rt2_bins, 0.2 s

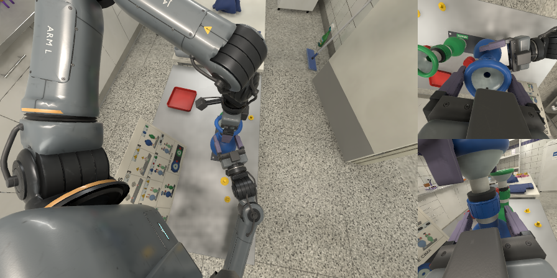R 406 183 953, 43 90 0, 90 -43 0, 74. L 405 183 1044, 0 0 -100, -77 -64 0, 93. Base. Head 49 67. Camera 198 44 1507, 25 29 -92, 76 -65 0

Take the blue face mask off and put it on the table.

0 128 128 128 128 128 128 163 128 128 128 128 128 128 109 128 128 128 128 128
